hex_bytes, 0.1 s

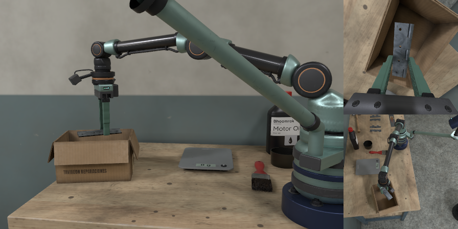R -203 202 899, -2 100 1, -41 -2 91, 36. Camera 340, 0 17 98, 100 1 0

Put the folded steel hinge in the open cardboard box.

7FE7FC8E2800800800AC4
